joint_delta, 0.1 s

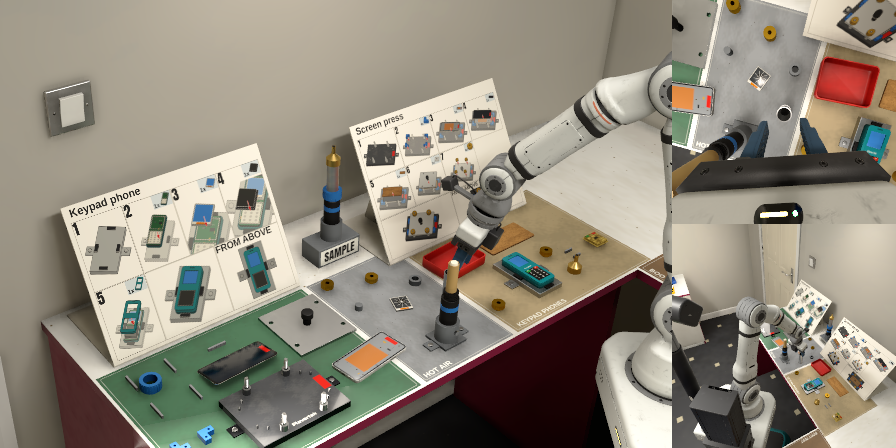R joints 29 8 131 0 25 0, 435 -208 108, 25 -14 -96, -48 -87 0, 44. Torso joints 434. Base. Camera 657 1407 1223, 1 -84 -54, -100 -3 3

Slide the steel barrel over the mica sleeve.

R500507500501493499500 B500500500
